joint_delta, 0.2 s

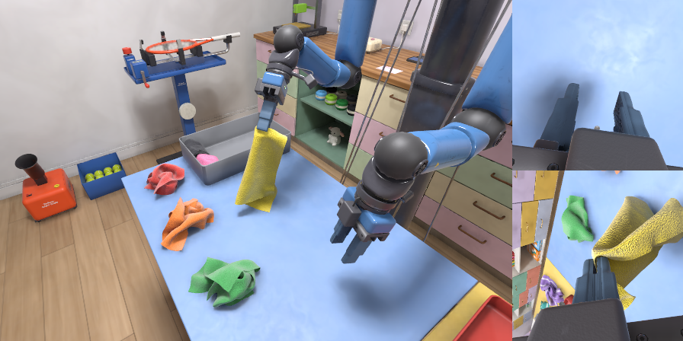R joints -6 -5 130 14 -87 62, 491 -117 257, 57 30 -77, -58 -51 -63, 2. L joints 1 5 103 5 -94 -20, 519 202 131, 25 -9 -97, -34 -94 0, 39. Torso joints 777. Base. Camera 850 402 607, -42 -66 -62, -83 56 -3

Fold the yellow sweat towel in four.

R510486532479524565498 B500500500
